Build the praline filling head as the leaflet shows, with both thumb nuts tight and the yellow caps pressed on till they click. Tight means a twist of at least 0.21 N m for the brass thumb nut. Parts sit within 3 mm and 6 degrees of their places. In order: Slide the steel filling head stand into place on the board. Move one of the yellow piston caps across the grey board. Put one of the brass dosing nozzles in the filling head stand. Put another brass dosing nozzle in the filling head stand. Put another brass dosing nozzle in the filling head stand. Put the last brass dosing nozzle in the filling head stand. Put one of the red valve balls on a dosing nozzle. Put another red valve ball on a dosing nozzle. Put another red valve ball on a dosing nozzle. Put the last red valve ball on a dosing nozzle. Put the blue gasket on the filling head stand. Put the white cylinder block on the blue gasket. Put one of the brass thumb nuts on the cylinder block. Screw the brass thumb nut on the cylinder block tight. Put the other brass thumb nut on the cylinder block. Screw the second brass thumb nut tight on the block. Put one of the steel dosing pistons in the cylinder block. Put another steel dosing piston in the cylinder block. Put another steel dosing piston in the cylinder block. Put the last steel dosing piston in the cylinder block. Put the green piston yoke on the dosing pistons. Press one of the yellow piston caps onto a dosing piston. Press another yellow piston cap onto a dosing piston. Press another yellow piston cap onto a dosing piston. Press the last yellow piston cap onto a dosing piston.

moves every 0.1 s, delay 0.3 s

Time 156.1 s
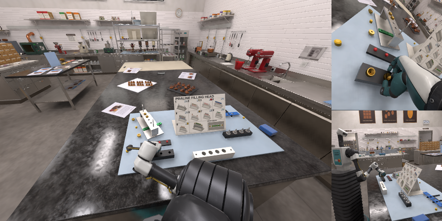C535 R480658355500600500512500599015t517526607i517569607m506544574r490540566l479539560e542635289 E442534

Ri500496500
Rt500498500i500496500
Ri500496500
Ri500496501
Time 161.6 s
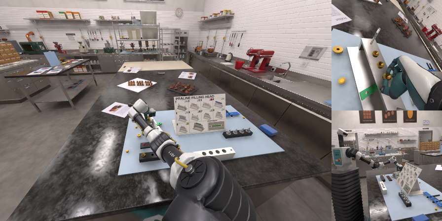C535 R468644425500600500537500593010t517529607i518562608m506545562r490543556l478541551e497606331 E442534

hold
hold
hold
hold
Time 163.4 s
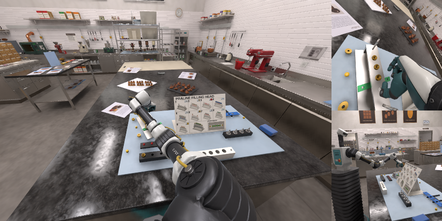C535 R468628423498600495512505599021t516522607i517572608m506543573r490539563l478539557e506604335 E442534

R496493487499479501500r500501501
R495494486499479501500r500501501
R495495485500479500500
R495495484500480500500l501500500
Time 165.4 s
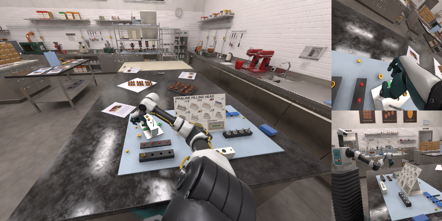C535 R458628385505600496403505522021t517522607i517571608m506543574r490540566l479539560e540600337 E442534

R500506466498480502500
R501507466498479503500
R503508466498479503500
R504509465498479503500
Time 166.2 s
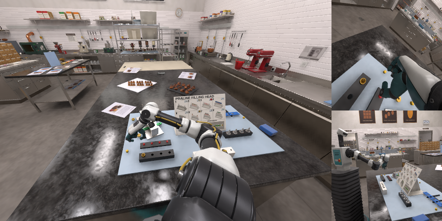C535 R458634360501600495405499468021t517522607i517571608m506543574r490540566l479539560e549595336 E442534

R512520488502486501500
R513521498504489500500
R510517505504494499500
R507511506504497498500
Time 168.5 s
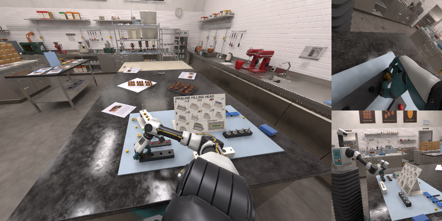C535 R466658352500600499421499438020t517522606i517571607m506543574r490540566l479539560e551606328 E442534

hold
R500501499
Rt500502500i500496501
Ri500496501
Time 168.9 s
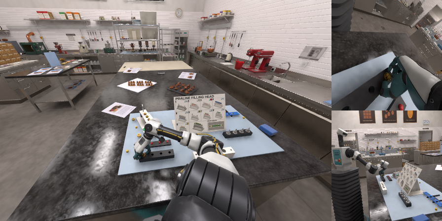C535 R466658352500600500421499438015t517525606i517567607m506543574r490540566l479539560e551606328 E442534

Rt500503501i500496501
Rt500501501i500496501
Rt500501500i500499500
Rt501503499i501498499m500500498r500500499l500500499
Rt501505498i501496498m500500497r500500497l500500497
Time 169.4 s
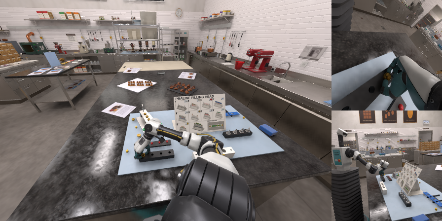C535 R466658352500600500421500438011t517527607i518563608m506543574r490540566l479539559e551606328 E442534

Rt501505498i501495498m500500497
Rt500505498i500493498m500500497r500500497l501500497
Ri501493498m500500497r500500497
Rm500500497l501501498
Rm500500497r500500497l500500498
hold
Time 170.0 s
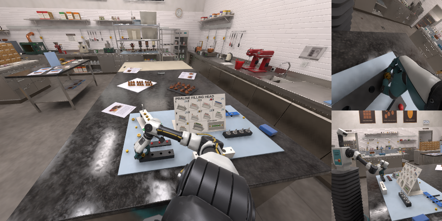C535 R466658352500600500421499438010t517529606i518563607m507544570r490540562l479540556e551606328 E442534

R499498499m500500497r500501497l500500498
R499493499
R499483499m500500497l500501498
R499471498
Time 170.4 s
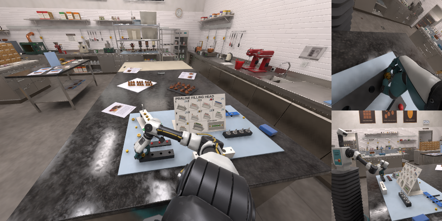C535 R466658352500600500421499438010t518529606i518564607m507544567r490540559l479540554e551606328 E442534

R496461502500502501500m500501498r500501499l500501499
R491454509499505502500
R489454522500509502500
R490460535501512501500t500503498i501495497r499501499
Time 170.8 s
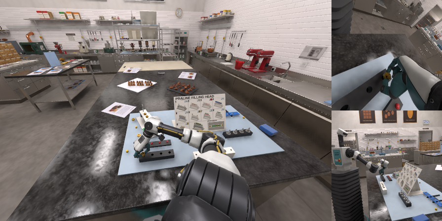C535 R466650352500600500421500438009t518529607i518563608m507544563r490541557l478541552e553598332 E442534

R494466545503513501500t499501499i500496498m500500501r499501500
R497471550504514501500m500500502r500500501l501500501
R500474552504516501500m500500503r500500502l501500502
R503476552503517501500t500501499
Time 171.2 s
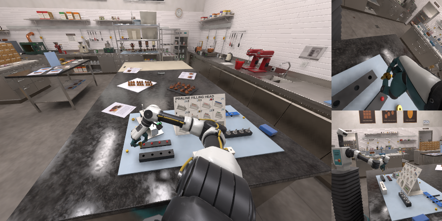C535 R462634362498600500414498449010t518529606i518564608m507545563r490542556l478541551e551590338 E442534

R506479552503517501500t500502499i501495498r500500501
R509482553502518501500
R512488553501518501500t500503498i501494497m500500499r500500499l500500499
R515494553500519500500t500504498m500500498r500501498
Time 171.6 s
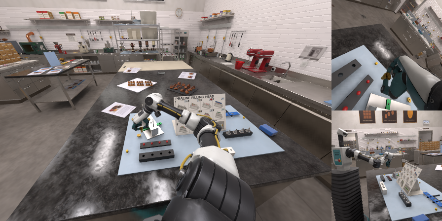C535 R463625381497600505406499466010t517529607i518563608m506545565r490542558l479541553e547589340 E442534

R515505547498519499500t500505498i501493497l500500498
R514517539496517499500m500500498
R511527528496513498500r500500499
R506531516497508498500
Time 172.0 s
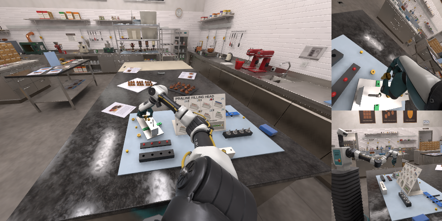C535 R468620405497600506400498494010t517529607i518563608m507545564r490543557l478541552e535590342 E442534

R502528506499504499500
R501521500500502499500
R501512498
Rt500503498i501495497l500501500
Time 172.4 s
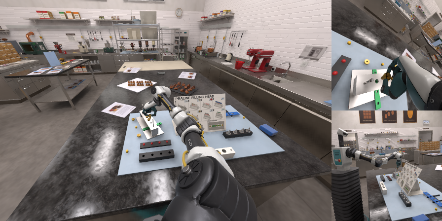C535 R472631416499600500401499511010t517529607i518563608m507545563r490543556l478541551e526593342 E442534

Rt500501499i501496498m500500501r500500501l500500501
R501498498m500500502
Rm500500503r500499502l501499502
hold
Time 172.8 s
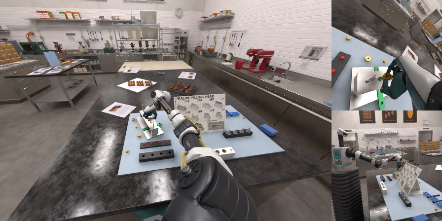C535 R472636416500600500401500512010t517529607i518563608m507545563r490543556l478541551e525594342 E442534

hold
R501497497
R501496497
hold
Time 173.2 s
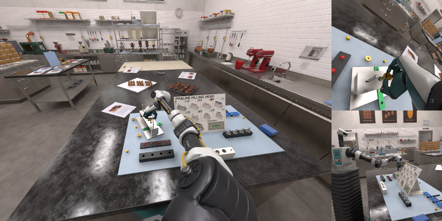C535 R472636416500600500401500512010t517529607i518563608m507545566r490542558l479541553e526594342 E442534

hold
hold
R501505498
R501513497
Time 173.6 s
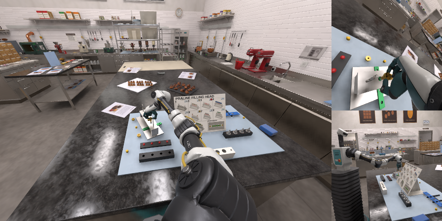C535 R472636416500600500401500512010t517529607i518563608m507545566r490542558l479541553e526594342 E442534

R500517497
R500515497
R500512497
R500510498
R500506498
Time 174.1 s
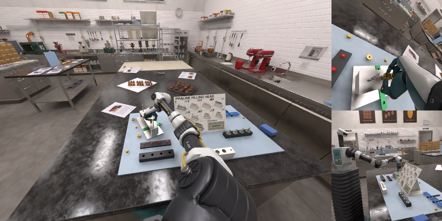C535 R473640416500600500401500512010t517529607i518563608m507545566r490542558l479541553e526596341 E442534

R500502498
hold
hold
R501499498i500497499m500500501r500500501l500500501
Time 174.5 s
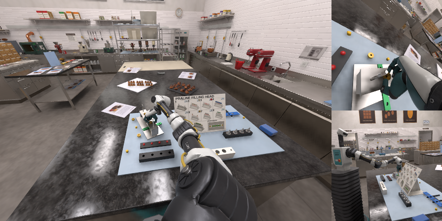C535 R472646416500600500401500512010t517529607i518563608m507545566r490542558l479541553e524597340 E442534

Rt500501500i500499500l500500501
Rt500499500i500501500m500500499r500500499l500500499
R500497498t500496501i500503500m500500499r500500499l500500499
R500487498t499494500i499505500
R500476498t499494501i499506500m500499504r500500502l500500502
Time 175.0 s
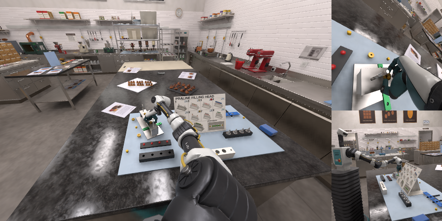C535 R472646416500600500401500512010t517529607i518564608m506545567r490542559l478541554e524597341 E442534

R501477498t500498499m500500505r500500504
Ri500501500m500500506l501499505
Rt500501499m500500505r499500503
Rt500501500l501499503
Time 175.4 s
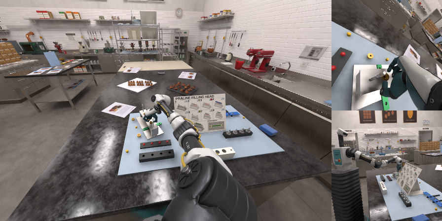C535 R473642416500600500401500512019t517523607i517569608m507544567r490542559l478541553e525596341 E442534

Rr500500502l500500502
hold
Rl500500501
Rt501498504i500504506m499500505r500499501
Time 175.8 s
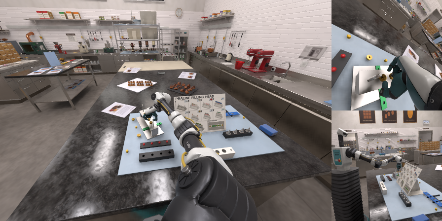C535 R473639416500600500401500512018t517523607i517570608m507544574r490542564l479539559e526595341 E442534

Rt501489513i500515515m499505523
Rt502476517i503527516m498528544r500499501
Rt501470511i506528508m497551542
Rt498478503i505515502m500549524
Rt497489499i504506500m503535506
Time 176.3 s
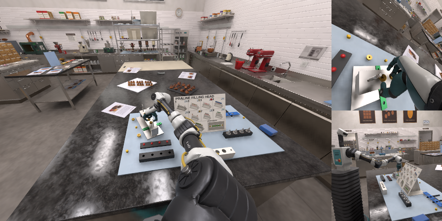C535 R472639416500600500401500512042t518512620i517587623m505550601r490541565l479539559e526595341 E442534

Rt497495499i502503499m503517500
hold
hold
R501488498t500506501i500499500m500496500
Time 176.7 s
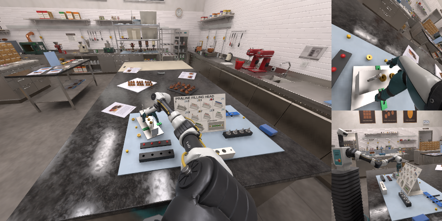C535 R472639416500600500401500512096t516490623i523604625m505602626r490540566l479539559e526595341 E442534

R501477497t500511501i500490500m500487500
R500464495501501500500t500515501m500487500
R498457489501503500500t500513500i501493499m500488500
R493457477502504500500t500512500i501492499m500488500
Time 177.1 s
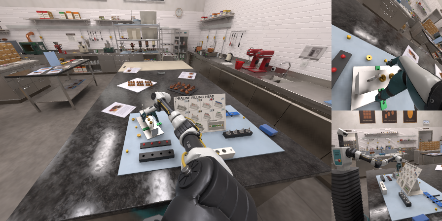C535 R473636416500600500401500512090t515494624i523598627m506600625r490540566l479539559e527594342 E442534

R486466464501504500500t500513500i500490500m500488500
R481485453499502501500t500513500i500489500m500488500
R479502448497500502500t500511500i500488500m500488500
R480517447495499502500t500509500i500488500m500488500
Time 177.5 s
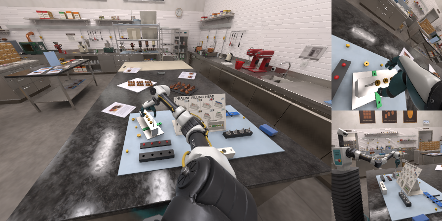C535 R470621408501600502401500516059t515511624i524585625m506584625r490540566l479539559e538591341 E442534

R482523449494498502500t500499500i500499500m500499500
R486528451494498502500t500505499i500497499m500498499r500500499l500500499
R491532453495498502500t500503500i500496500m500497500r500500501l501500500
R497536462497498502500r500500501
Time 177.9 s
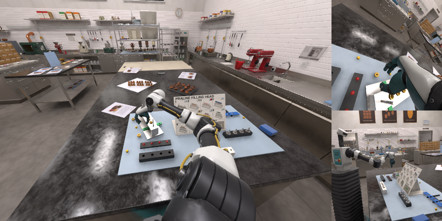C535 R462624390499600498401499516035t515522624i524572626m506571625r490540566l479539559e547589340 E442534

R502538472499498501500t500500501i499500500m500500501l500500501
R506535490502498499500t500506499i500497499m500498499r500500499l500500499
R508529503505499498500t500501500i500499500m500499500r500499500l500499500
R508519510505499498500r500499500l500499500
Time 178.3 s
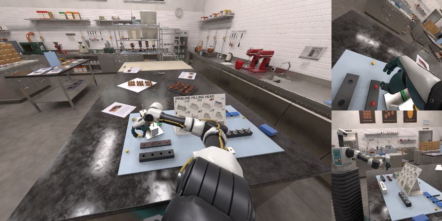C535 R460640372497600493401498513030t515524625i524570626m506569625r490540566l479539560e555592335 E442534

R506511509504499498500r500500501l500500501
R503505505r500501500
hold
hold
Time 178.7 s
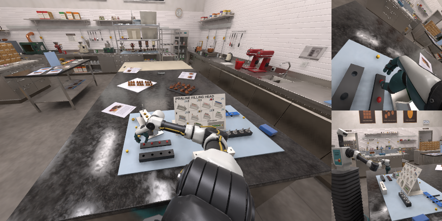C535 R463649375499600498401499511027t515526624i524569625m506568625r490540566l479538560e555597332 E442534

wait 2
R499498500501500500500
R499499501
R498499500
hold
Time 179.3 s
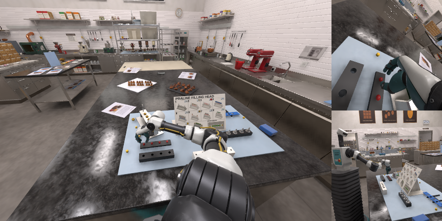C535 R463650376500600500401500511028t515526625i524569626m506568625r490540566l479539560e555599331 E442534

R499498499
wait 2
R499508500500501500500
R499517500
R499520500
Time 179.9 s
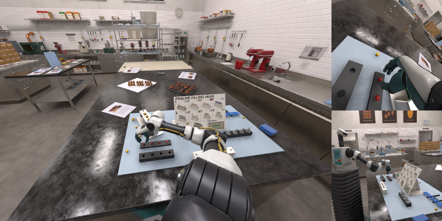C535 R463650376500600500401500511028t515526625i524569626m506568625r490540566l479539560e554599331 E442534

R499516500t500506500i500495500m500495500
R499510499
R500505499t500506500i500494500m500495500
R500501499t500505500i500494500m500495500
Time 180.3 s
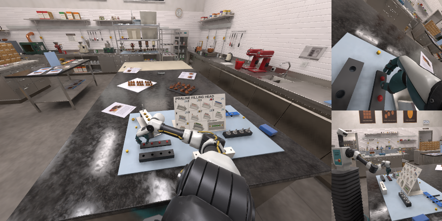C535 R463655376500600500401500512028t515526625i524569626m506568625r490540566l479539560e552605329 E442534

Rt500505500i500494500m500495500
Rt500506500i500494500m500495500
Rt500507500i500494500m500495500
Rt500503499i500497500m500499500
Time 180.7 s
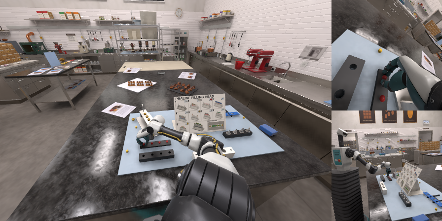C535 R463658377500600500401500512014t515532625i524560626m506561625r490540566l479539560e551607327 E442534

Rt500508497i499497498m500498498r500500499l500500499
Rt501512495i499496497m500496497r500500497l501500497
Rt501512496i499496498
Rr500500497l501501497
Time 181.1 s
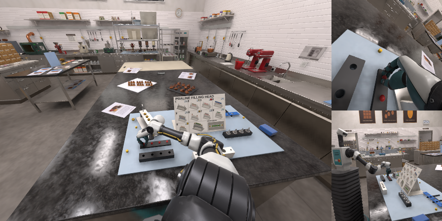C535 R463658377500600500401500512010t515533626i524556626m506558626r490540566l479539560e551607328 E442534

Rr500500497l501500497
Rr500500497l500500498
R499496500r500500497l500500498
R498488503500502500500
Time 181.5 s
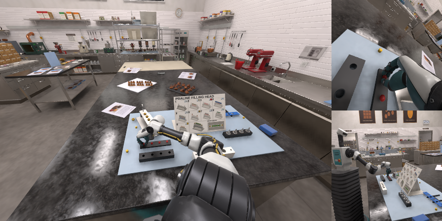C535 R463658377500600500401500512008t515534624i524557625m507558625r490540562l479540556e551607327 E442534

R497479512500506501500r500501497l500501498
R497474523500511502500
R497474534501515503500
R496475540501518504500r499501498l500501498
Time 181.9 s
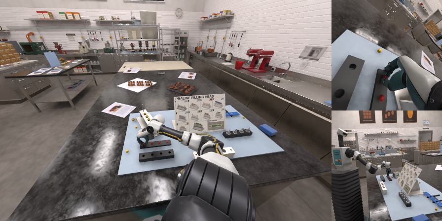C535 R463656378500600500401500514008t515534624i524557625m507558625r490540559l479540554e551605329 E442534

R496477543502520504500
R496479543502520503500
R495481543502520503500
R495481543503520503500
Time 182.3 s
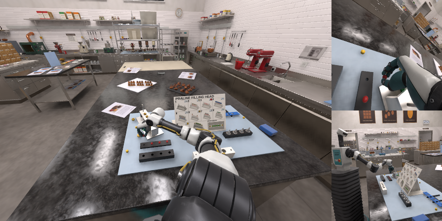C535 R461646392495600501406495534008t515534624i524557625m507558625r490542557l478541552e546603332 E442534

R495482543503520503500
R496484542503520503500
R495485543504520503500
R495487542504520502500
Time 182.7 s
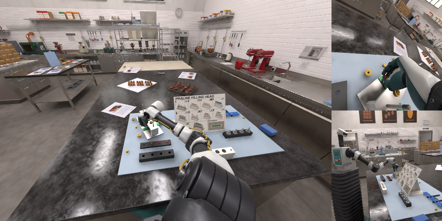C535 R460639410492599505420490559008t515534624i524557625m507558625r490542556l478541551e534606334 E442534

R495489542504520502500
R496492539504519502500
R496495534504516501500
R497499528504514500500
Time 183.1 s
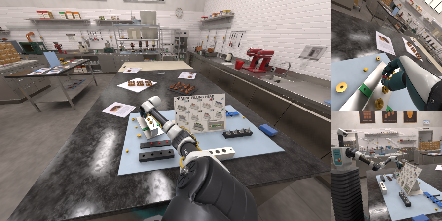C535 R458634428490599511439485578008t515534624i524557625m507558625r490542556l478541551e516604336 E442534

R497503519503510500500
R498507511502507500500
R500507505
hold
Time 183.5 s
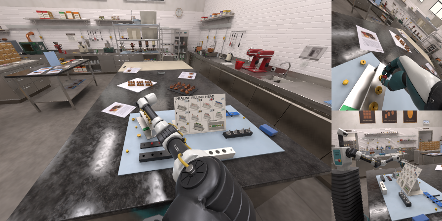C535 R457633442491598517457481588008t515534624i524557625m507558625r490542556l478541551e501597338 E442534

hold
R500498497501500500500
hold
hold
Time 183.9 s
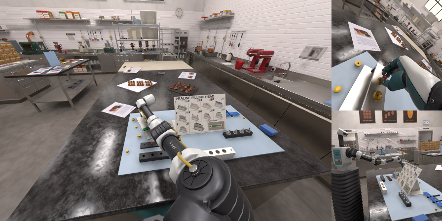C535 R457636445492598518461480590008t515534624i524557625m507558625r490542556l478541551e498594338 E442534

R500500497
R500503497
R501505497
R501503497
